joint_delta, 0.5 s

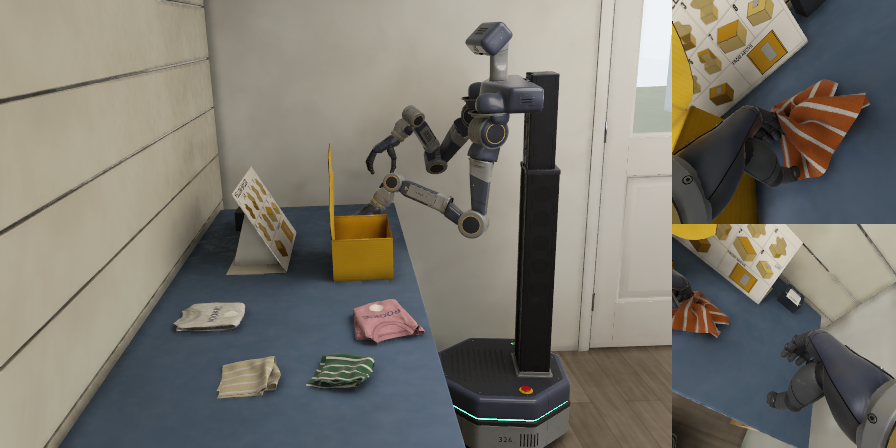R joints 39 49 -60 123 30 -104 38, 447 -133 202, 5 1 -100, 99 14 5, 60, tips 15 9 124, 21 84 125, 4 84 125, -13 85 122, -28 86 110. L joints 22 13 -37 100 -8 -75 26, 504 155 16, 2 0 -100, -99 -15 -2, 53, tips 15 -12 125, 21 -81 126, 4 -80 126, -12 -81 121, -28 -83 109. Torso joints 577. Base. Camera 270 2323 728, 14 -95 -29, -99 -13 -4

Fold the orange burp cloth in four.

R499501501500501500500501t500500500i500500500m500500500r500500500l500499500 L497506500487497510503474t501482498i500511499m500508499r500510500l500510500 B500500500
